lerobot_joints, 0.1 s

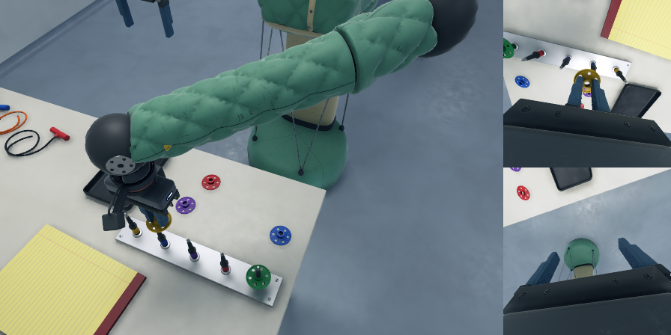R joints 88 56 -72 127 -81 104 -108, 602 -223 299, 0 0 -100, 0 -100 0, 110. L joints 97 17 -107 66 102 -79 51, 966 26 147, 0 0 -100, 6 -100 0, 17. Torso joints 589. Camera 1162 345 695, -55 -30 -78, -45 89 -3
{"right_j1.pos": 88.1, "right_j2.pos": 55.6, "right_j3.pos": -71.9, "right_j4.pos": 126.7, "right_j5.pos": -81.4, "right_j6.pos": 103.8, "right_j7.pos": -108.1, "right_grip.pos": 100, "left_j1.pos": 97.5, "left_j2.pos": 17.0, "left_j3.pos": -106.7, "left_j4.pos": 66.5, "left_j5.pos": 102.3, "left_j6.pos": -79.4, "left_j7.pos": 50.6, "left_grip.pos": 15, "t1.pos": 589.0}

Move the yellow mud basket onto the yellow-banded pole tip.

{"right_j1.pos": 88.1, "right_j2.pos": 55.6, "right_j3.pos": -71.9, "right_j4.pos": 126.7, "right_j5.pos": -81.3, "right_j6.pos": 103.8, "right_j7.pos": -108.0, "right_grip.pos": 100, "left_j1.pos": 96.6, "left_j2.pos": 12.6, "left_j3.pos": -105.6, "left_j4.pos": 63.0, "left_j5.pos": 102.0, "left_j6.pos": -79.9, "left_j7.pos": 51.8, "left_grip.pos": 0, "t1.pos": 588.6}
